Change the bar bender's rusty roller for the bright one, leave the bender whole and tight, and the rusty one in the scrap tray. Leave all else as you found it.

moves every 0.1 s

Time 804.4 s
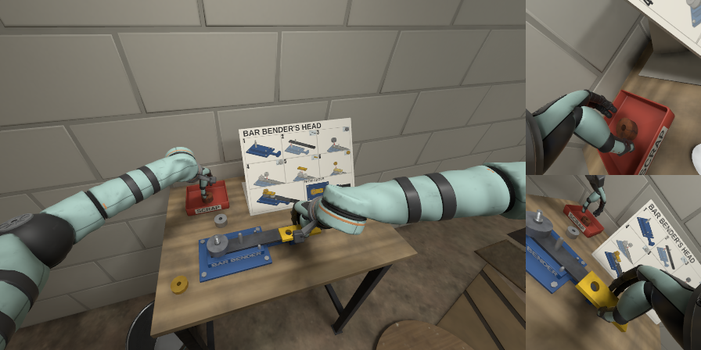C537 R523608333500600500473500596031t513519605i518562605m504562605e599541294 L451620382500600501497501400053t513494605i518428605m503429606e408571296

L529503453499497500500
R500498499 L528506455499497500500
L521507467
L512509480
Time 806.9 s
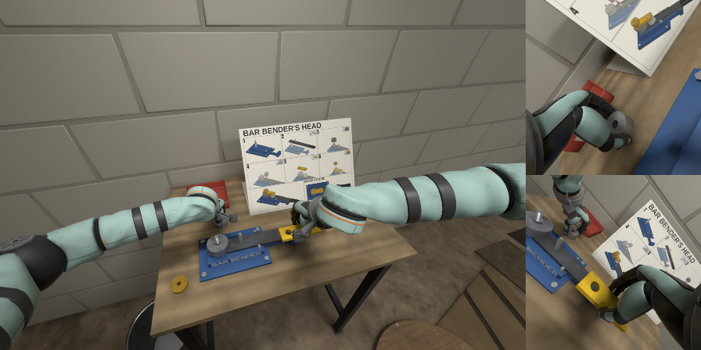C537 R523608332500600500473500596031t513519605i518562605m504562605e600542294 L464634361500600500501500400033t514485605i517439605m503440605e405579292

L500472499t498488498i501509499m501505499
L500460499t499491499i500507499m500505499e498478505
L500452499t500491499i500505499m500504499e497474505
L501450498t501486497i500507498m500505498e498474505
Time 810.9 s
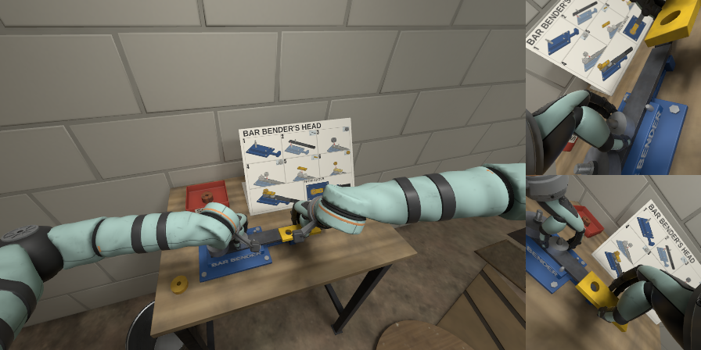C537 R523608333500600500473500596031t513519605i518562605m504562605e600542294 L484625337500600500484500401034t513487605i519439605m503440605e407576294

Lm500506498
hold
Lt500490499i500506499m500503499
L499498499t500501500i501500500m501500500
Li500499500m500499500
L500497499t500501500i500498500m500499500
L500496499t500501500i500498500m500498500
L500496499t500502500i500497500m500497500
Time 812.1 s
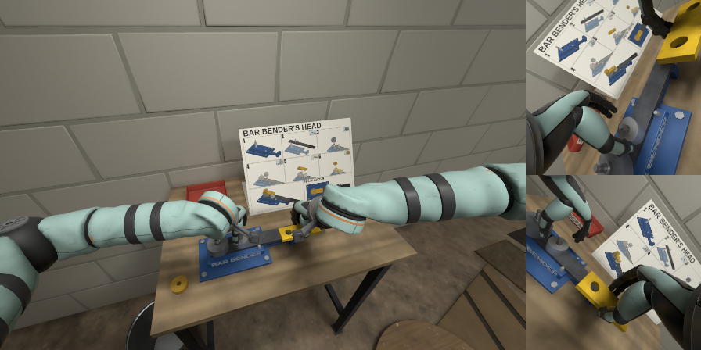C537 R523608333500600500473500596031t513519605i518562605m504562605e600542294 L483616337500600500484500401053t512494605i518428606m503429605e407572295

R495497498 L492466492500502500500
R486497499 L479476484500505500500
R474497500 L468488476500507500500
R462497499 L461497472500508500500
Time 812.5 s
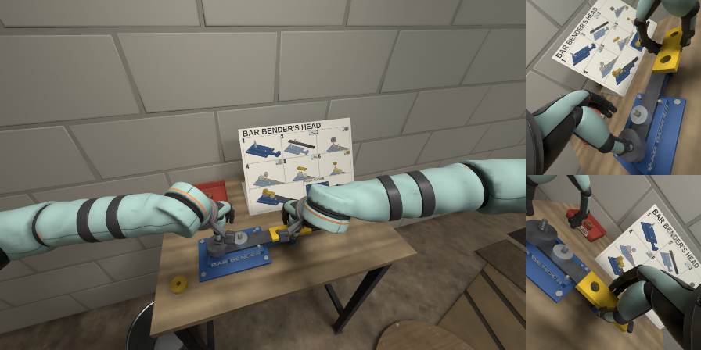C537 R515608333500600500473500596031t513519605i518562605m504562605e594542297 L473607329500600501476501403052t512493605i518428606m503428605e396565290

R455496499 L458502470499508500500
R453496500 L458504469499508500500
R453496500 L460506469499509500500
R454496499500499500500 L461509470499510501500
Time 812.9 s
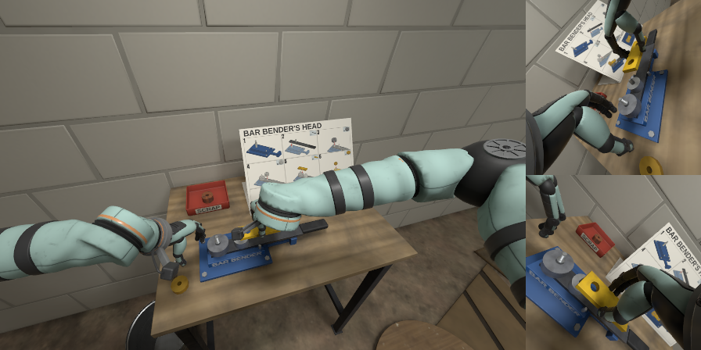C537 R494607333500600500473500596031t513519605i518562605m504562605e576542305 L456610316501600500464501407052t512493605i518428606m503428605e379561272

R455496499 L467517475500508501500
R456497500 L478528482499505500500
R464501500 L488531490499502500500
R479508500 L496527496
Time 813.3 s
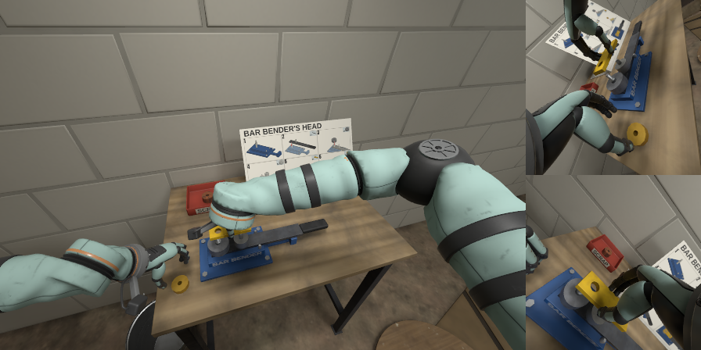C537 R477608333501600499472501596031t513519605i518562605m504562605e557544307 L447622311500600500458500409052t512493605i518428606m503428605e371561258

R492508500 L501517498
R500503499 L502506498
hold
hold
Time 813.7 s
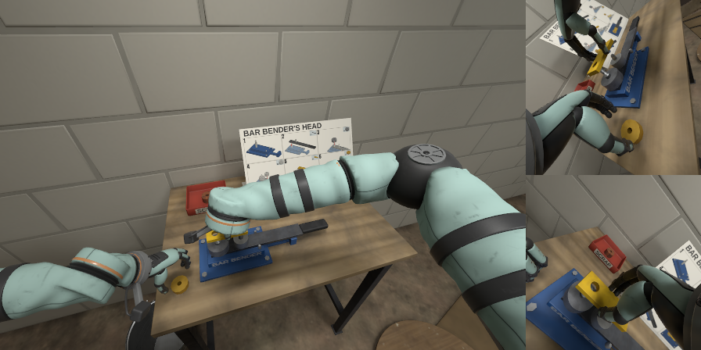C537 R476611333500600500472500596031t513519605i518562605m504562605e554545307 L447625310500600500458500409052t512493605i518428606m503428605e371565258

hold
Rt503523493i500486497m500492497
R501498500
R502498500 L502498500
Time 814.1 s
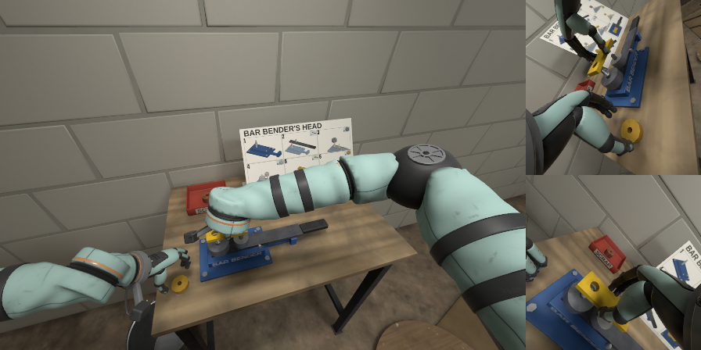C537 R476611334500600500472500596031t514519605i518562605m503562605e555546307 L447625310500600500458500409052t512493605i518428606m503428605e371565258

L502498500
hold
hold
R501499499501499500500
R502501500501498500500
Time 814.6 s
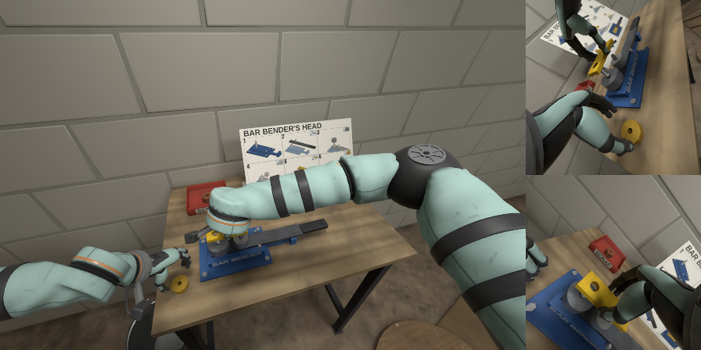C537 R476611334500600500471500596031t514519605i518562605m503562605e555546307 L447625310500600500458500409052t512493605i518428606m503428605e371565258

R502502500e503509501
R502502499e502509501 Le501497502
R501503498e500505500
R501503498e499503500
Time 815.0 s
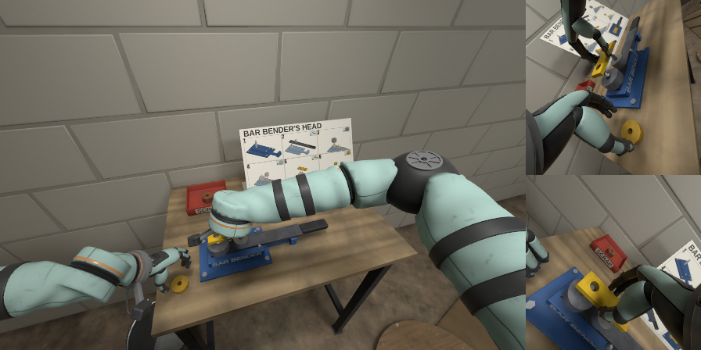C537 R476613334500600500470500596031t514519605i518562605m503562605e555549307 L447625310500600500458500409052t512493605i518428606m503428605e371564258

R501503499
R501503499
R501502499
R501503499
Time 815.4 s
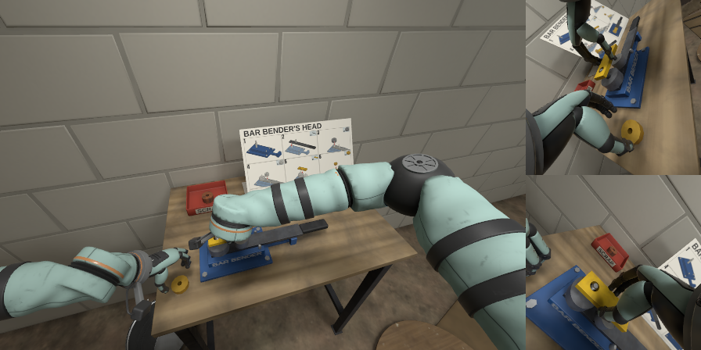C537 R476615334500600500470500596031t514519605i518562605m503562605e555550307 L447625310500600500458500409052t512493605i518428606m503428605e371564258

R501503499
R501502499
R501502499
R501503499t501524492i499485496
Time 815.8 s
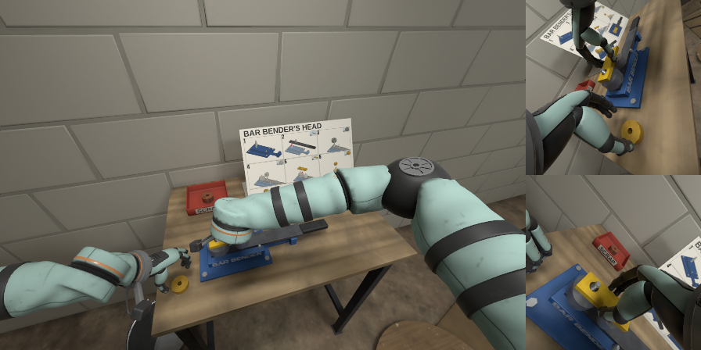C537 R476618334500600501470500596031t514519605i518562605m503562605e555551307 L447625310500600500458500409052t512493605i518428606m503428605e371564258

R501503498
R501503498
R501502498t502525492i500483496m500490497
Rt502526491i500481495
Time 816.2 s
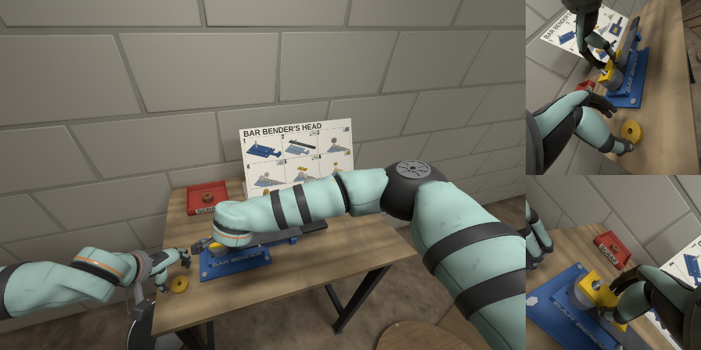C537 R476620334500600501471500596030t513520604i518562605m503563605e555552307 L447625310500600500458500409052t512493605i518428606m503428605e371564258

Rt502527491
R501498498
Rt501526491
Rt500514496i500490498m500495498 L501504499
Rt500499500i500499500m500499500 L500515499
